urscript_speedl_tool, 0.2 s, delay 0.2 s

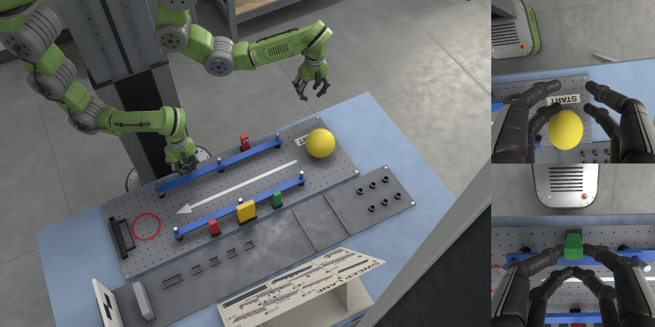R -261 1242 749, 0 100 0, 90 0 43, 18, tips 18 -16 146, 18 18 146, -18 4 146, -18 -6 146. L 162 1184 1002, 0 100 0, 96 0 29, 32, tips 18 24 147, 18 -24 146, -18 -24 147, -18 24 146. Base. Camera 1325, -4 85 52, 100 5 0

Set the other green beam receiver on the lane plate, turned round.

speedl(in_tool([0.001, 0.000, 0.002, 0.00, 0.00, 0.00]), a=5) # right
rq_move(250) # right
set_thumb([0.000, 0.000, 0.000]) # right
set_index([0.000, 0.000, 0.000]) # right
set_middle([0.000, 0.000, 0.000]) # right
set_ring([0.000, 0.000, 0.000]) # right
speedl(in_tool([0.000, 0.000, 0.000, 0.00, 0.00, 0.00]), a=5) # left
rq_move(192) # left
set_thumb([0.000, 0.000, 0.000]) # left
set_index([0.000, 0.000, 0.000]) # left
set_middle([0.000, 0.000, 0.000]) # left
set_ring([0.000, 0.000, 0.000]) # left
set_base([0.000, 0.000, 0.00])
